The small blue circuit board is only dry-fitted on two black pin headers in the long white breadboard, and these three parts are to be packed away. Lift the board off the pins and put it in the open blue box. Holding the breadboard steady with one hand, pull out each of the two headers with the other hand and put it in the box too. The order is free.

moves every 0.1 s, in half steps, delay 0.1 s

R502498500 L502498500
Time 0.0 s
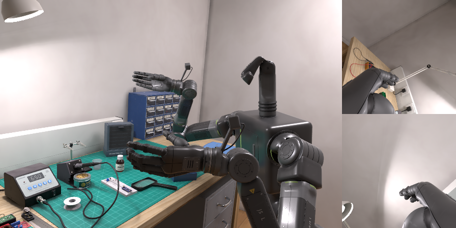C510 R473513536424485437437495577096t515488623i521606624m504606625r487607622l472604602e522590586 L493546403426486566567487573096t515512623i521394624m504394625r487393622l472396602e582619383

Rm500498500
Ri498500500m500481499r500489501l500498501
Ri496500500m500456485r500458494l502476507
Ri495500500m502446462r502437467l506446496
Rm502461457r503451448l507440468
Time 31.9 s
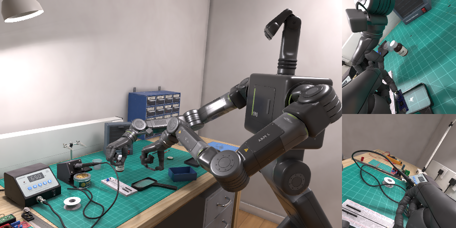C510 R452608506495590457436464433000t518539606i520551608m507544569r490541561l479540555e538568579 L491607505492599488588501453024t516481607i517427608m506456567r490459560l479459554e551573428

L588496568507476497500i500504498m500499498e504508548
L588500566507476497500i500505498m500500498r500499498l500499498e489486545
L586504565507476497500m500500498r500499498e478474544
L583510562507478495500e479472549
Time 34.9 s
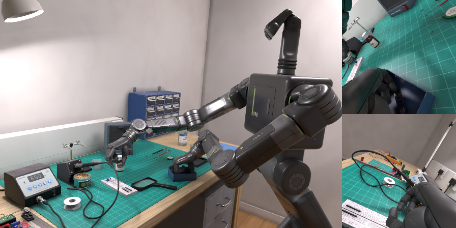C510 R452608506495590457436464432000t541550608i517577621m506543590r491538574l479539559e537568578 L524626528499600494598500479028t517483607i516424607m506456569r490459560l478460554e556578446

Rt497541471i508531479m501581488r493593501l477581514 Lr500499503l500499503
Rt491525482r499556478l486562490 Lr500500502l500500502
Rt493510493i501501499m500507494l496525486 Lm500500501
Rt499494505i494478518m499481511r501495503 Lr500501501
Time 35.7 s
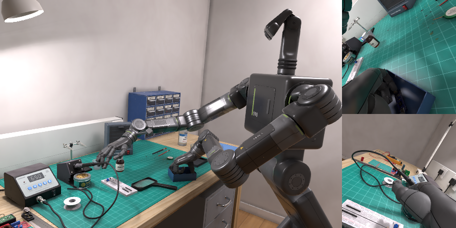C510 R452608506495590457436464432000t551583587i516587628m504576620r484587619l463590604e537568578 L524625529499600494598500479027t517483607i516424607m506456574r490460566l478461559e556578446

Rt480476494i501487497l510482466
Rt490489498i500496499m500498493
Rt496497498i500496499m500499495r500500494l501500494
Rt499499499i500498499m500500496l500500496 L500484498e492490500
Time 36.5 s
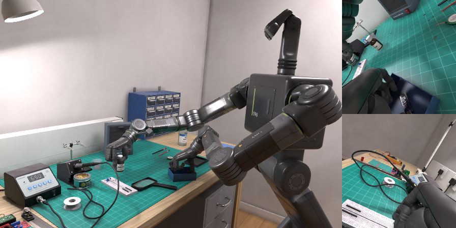C510 R452608506495590457436464433000t522544580i517547624m506544574r490540566l478538560e537568578 L523619528499600494598500479028t516483607i516424607m506456574r490460566l478461559e553575446

Ri500501500 L435448450495518503500e458448446
L423470439493524503500e455438433
L417482436493526505500e465444431
R506506493i500502501 L417490436493526503500e480458439
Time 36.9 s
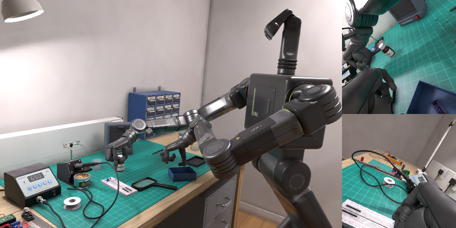C510 R452608506495590457436464433000t522544580i518546624m506544574r490540566l478538560e537568578 L511608519496600492595501468029t516483607i516423607m506456574r490460566l478461559e545566436

R510520484i500502501 L417494436493528505500
R512536474 L417496436493528505500
R512544472 L418500434493526505500
R508542479500500500500 L417504436493526505500
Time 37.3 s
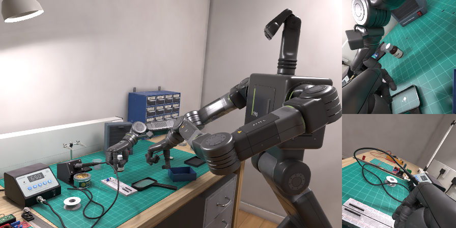C510 R453613503495590457436464432000t522544580i518547624m506544574r490540566l478538560e538570576 L493607506492599487587501451029t516483607i516423607m506456574r490460566l478461559e542558424

R507536487 L417510436493526505500
R503528495 L424520441493522503500e495480485
R503522496 L433532447e497490495
R502522498 L455538462
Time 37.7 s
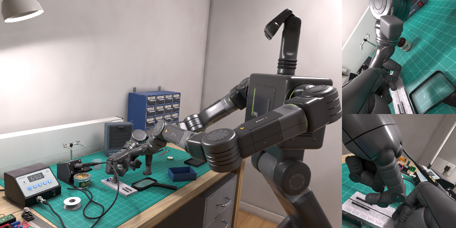C510 R454621500495590457436464432000t522544580i518548625m506544574r490540566l478538560e539573572 L476610493487598484577499436029t516483607i516423607m506456574r490460566l478461559e541553418

R504534501 L474540478
R506538501i499502501 L488532489
R506540501i499503501
L496506499
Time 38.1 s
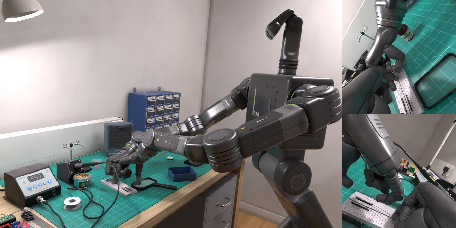C510 R454621500493589455436462433000t522544580i518546624m506544574r490540566l478538560e539574570 L470617488487598484576499435029t516483607i516423607m506456574r490460566l478461559e542555420

Ri499503501 L496502499
Ri499504501
hold
hold
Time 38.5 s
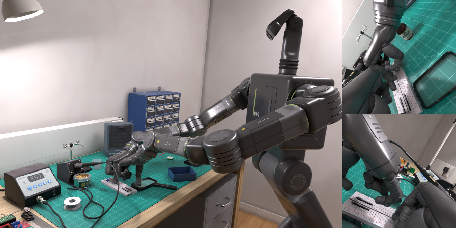C510 R454621500493589455436461433000t522544580i518546624m506544574r490540566l478538560e539574570 L470618488486598484576500435029t516483607i516423607m506456574r490460566l478461559e542555420

Ri499503501 L494502499
L492504498
L492504498
Ri499504501 L494502499
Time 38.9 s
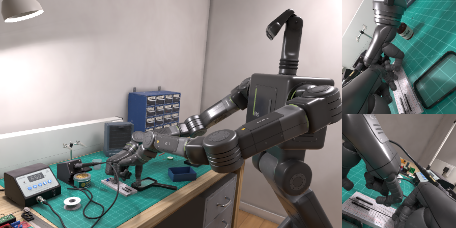C510 R454621500493589455436461433000t521544580i518545624m506544574r490540566l478538560e539574570 L469618488486598483576500435029t516483607i516423607m506456574r490460566l478461559e542555420

Ri498505502
Ri499504501
Ri498506502
L494506499
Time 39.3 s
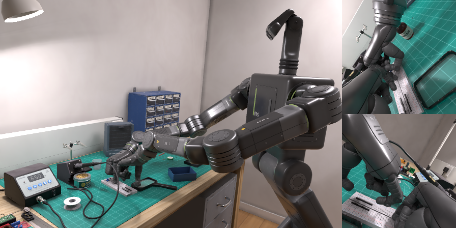C510 R454621500493589455436461433000t522544580i517546624m506544574r490540566l478538560e539574570 L469618488486598484576500435029t516483607i516423607m506456574r490460566l478461559e542555420

Ri499504501 L494518499
Ri498506502 L494528501
Ri498505501 L494532499
Ri499504501 L496526499
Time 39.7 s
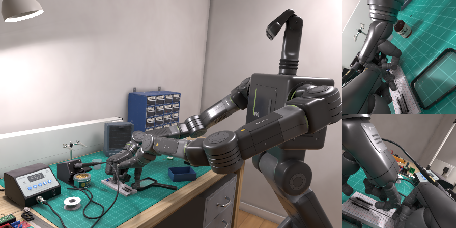C510 R454621500493589455436461433000t522544580i517547624m506544574r490540566l478538560e539574570 L468621488486598484576500435029t516483607i516423607m506456574r490460566l478461559e542557422

L496520497
Ri498505502 L496512499
Ri498506502
Ri498505502 L496506499
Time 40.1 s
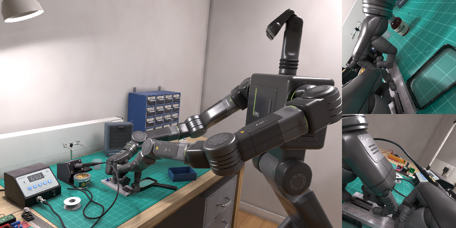C510 R454621500493589455436461433000t522544580i517546624m506544574r490540566l478538560e539574570 L468624488486598484576500435029t516483607i516423607m506456574r490460566l478461559e543558423

Ri498506502
Ri498507502
Lt501499500i500500501
Lt502492500i501506501
L496506497t502488500i501511501
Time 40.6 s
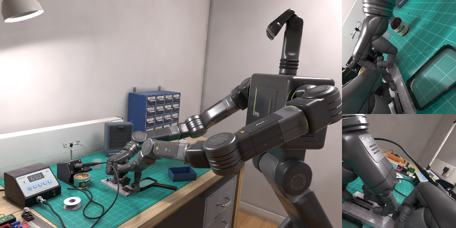C510 R454621500493589455436461433000t522544580i517547624m506544574r490540566l478538560e539574570 L468624488486598484576500435028t516483607i516424607m506456574r490460566l478461559e543558423

Lt501492499i501505499m500500499r500500499
Ri498507502 Lt501493497i501505497m500500497r500500497l501500498
Lt501492497i501506497
Lm500500497r500500497l501500497
